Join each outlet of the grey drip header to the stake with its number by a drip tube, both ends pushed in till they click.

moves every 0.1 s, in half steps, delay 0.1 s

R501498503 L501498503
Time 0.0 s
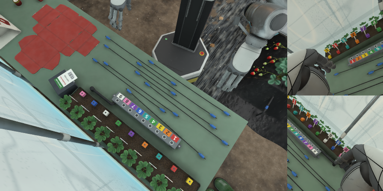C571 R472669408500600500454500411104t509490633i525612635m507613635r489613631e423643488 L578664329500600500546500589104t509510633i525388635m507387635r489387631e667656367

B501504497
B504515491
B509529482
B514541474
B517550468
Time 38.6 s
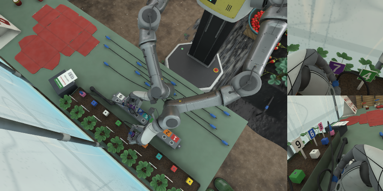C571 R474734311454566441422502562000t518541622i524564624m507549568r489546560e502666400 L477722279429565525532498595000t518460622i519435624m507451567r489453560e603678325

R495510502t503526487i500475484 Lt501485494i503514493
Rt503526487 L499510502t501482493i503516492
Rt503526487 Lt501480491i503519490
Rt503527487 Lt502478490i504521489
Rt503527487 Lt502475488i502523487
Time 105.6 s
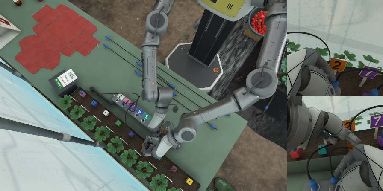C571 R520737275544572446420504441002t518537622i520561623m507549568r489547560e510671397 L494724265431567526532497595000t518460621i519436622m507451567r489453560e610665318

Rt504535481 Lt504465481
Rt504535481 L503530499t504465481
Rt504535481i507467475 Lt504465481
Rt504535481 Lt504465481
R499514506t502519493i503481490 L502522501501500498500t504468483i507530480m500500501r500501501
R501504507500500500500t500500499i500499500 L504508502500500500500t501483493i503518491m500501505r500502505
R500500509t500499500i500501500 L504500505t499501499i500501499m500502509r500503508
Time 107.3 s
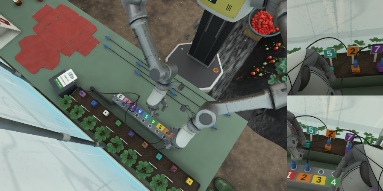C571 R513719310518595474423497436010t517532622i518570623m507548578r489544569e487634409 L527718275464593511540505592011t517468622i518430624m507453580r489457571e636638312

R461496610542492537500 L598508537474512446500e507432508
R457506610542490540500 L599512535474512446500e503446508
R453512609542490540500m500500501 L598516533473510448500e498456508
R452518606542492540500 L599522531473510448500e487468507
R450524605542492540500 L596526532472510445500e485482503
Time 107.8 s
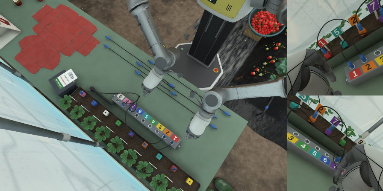C571 R500721339485598509430496429010t517532622i518570623m507547580r489543571e487621413 L555722282508599487551507586011t517468622i518430624m507453580r489457571e640625314

R453530604541492539500 L594532531472510445500e490512497
R454540602540492541500 L592540532474510446500e490540493
R458550600540492541500 L590552531473510448500e489556490
R461560597541494539500 L586562529474510450500e485574490
R469558581532496530500 L569558522480508460500e490576493
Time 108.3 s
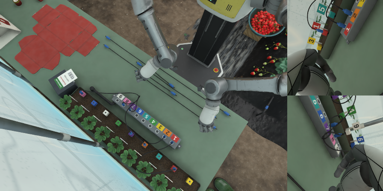C571 R487732366452578539436498423010t517532622i518570623m507547580r489543571e492624408 L580733288547579461561503579011t517468622i518430624m507453580r489457571e639635312

R481544553518496518500 L544542516488504476500e500564496
R489526530509498509500 L524524510e508542497
L510508507
hold
R501500503
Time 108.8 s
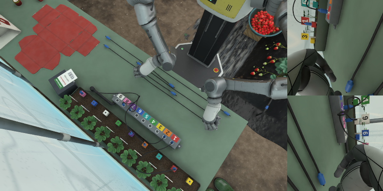C571 R484738374444570544437500422010t517532622i518570623m507547580r489543571e494629405 L587739290554572456563500578011t517468622i518430624m507453580r489457571e641644311

hold
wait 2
R500498500 L499498502
R498500499
L499496502
hold
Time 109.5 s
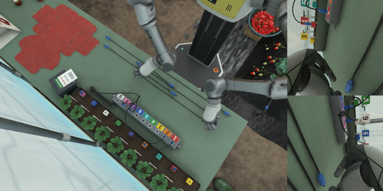C571 R484739373445570545437500422010t517532622i518570623m507547580r489543571e494629405 L587739290554572456563500578011t517468622i518430624m507453580r489457571e641644311

hold
R501510503498502499500 L500512500499500497500
R499522502499504497500 L500526500
R499528502499504497500 L499530502499500497500
R501526503 L499524502
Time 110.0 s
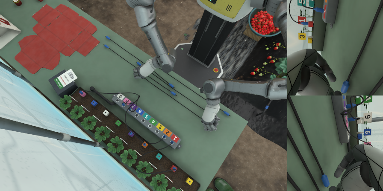C571 R484743373446571545436500424010t517532622i518570623m507547580r489543571e494633404 L587743289555571456562500578011t517468622i518430624m507453580r489457571e639647311

R501520503 L501518503
R500516504 L500516504
R500512504 L499512502
R499510502 L499506502
L500504504
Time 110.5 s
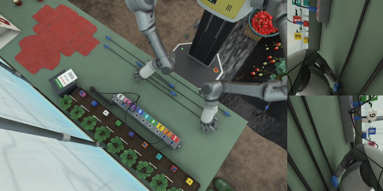C571 R484747373446571545435500424011t517531622i518570623m507547580r489543571e494636404 L587747289556570456562500578011t517468622i518430624m507453580r489457571e638650311

Rt500501501
hold
Ri500500501
Ri500499500 Lt500498500i500502500
R499502502t501505500i501496500 L499502502t501495500i501505500
R500500504i501495500 L499500502t501495500
Lt501495500i501505500
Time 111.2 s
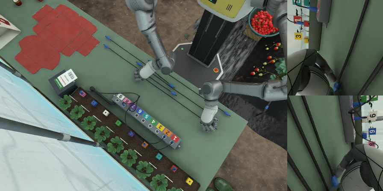C571 R484746373447571545436500424010t517532623i518568624m507547580r489543571e494636404 L587747289555570456562500578007t517465622i518432624m507453580r489457571e638650311

R499502502t500500499i500495500 L502502505t501495500i501506500
Rt500499500i500495500 Lt501495500
Ri500495500 Lt501495500i501506499
Ri501495500 L503504504t500498499i501504498
Ri501495500 Lt500496498i501507497m500500498r500500498
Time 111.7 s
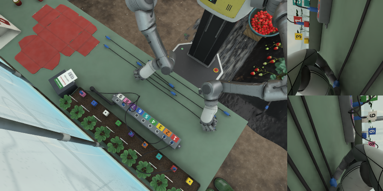C571 R484746373447571545436500424007t516531622i519562624m507547580r489543571e494636404 L586746289555570455563500578001t518460623i518433625m507453580r489457571e638650311

R500504504i501494500 Lt501493496i502510495m500500496r500500497
R500504504i501494499 Lt501493497r500500497
R500494504i501494499 L502494505t500493498m500500497r500500497
R503482504i501494498e500498500 L499480506t500493498m500500497r500500497e498484499
R504466502t500504499i500497498e497476505 L497464505t500494498i501507497m500500497r500500497e499474497
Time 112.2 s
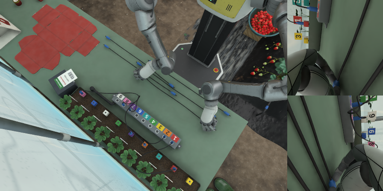C571 R484746373446571545436500424005t516530623i520557625m507547580r489543571e494635404 L587746289555571456563500578000t518460622i519435623m507453576r489456567e638649311

R504460500t501507498i501496497m500500497r500500497 L496458507t500496499i501505499m500500497r500499497e500472500
R502472501t501506498i501497498 L498470508t500497499i501504499m500500497r500499497
R502490501m500500496r500500497 Lt500497499r500499498
Rm500500497r500500497 Lt500497499r500499500
Rt500504499i500496498m500500497 Lm500500501
